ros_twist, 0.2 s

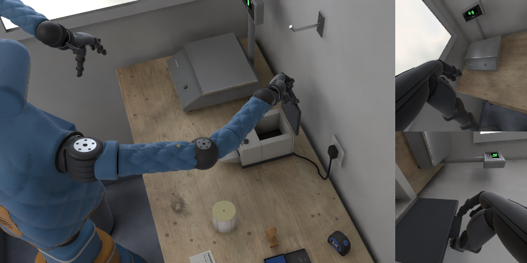R 694 -592 264, 54 -54 -64, 77 63 12, 29, tips 15 14 124, 26 74 125, 6 45 63, -14 43 57. L 366 -9 456, 0 0 -100, -100 0 0, 96, tips 17 13 122, 29 -106 123, 6 -107 125, -18 -107 121. Camera -532 -1018 1610, 53 36 -77, 49 -87 -7

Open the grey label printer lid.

right_twist: {linear: {x: 0.047, y: -0.050, z: -0.008}, angular: {x: -0.08, y: -0.05, z: 0.01}}
right_gripper: {position: 0.029}
right_thumb: {thumb_x: -0.013, thumb_y: -0.040, thumb_z: 0.003}
right_index: {index_x: 0.003, index_y: 0.041, index_z: 0.005}
right_middle: {middle_x: 0.000, middle_y: -0.007, middle_z: 0.005}
right_ring: {ring_x: 0.000, ring_y: 0.000, ring_z: 0.000}
left_twist: {linear: {x: 0.002, y: -0.001, z: -0.001}, angular: {x: 0.00, y: 0.00, z: 0.00}}
left_gripper: {position: 0.096}
left_thumb: {thumb_x: 0.000, thumb_y: 0.000, thumb_z: 0.000}
left_index: {index_x: 0.000, index_y: 0.000, index_z: 0.000}
left_middle: {middle_x: 0.000, middle_y: 0.000, middle_z: 0.000}
left_ring: {ring_x: 0.000, ring_y: 0.000, ring_z: 0.000}
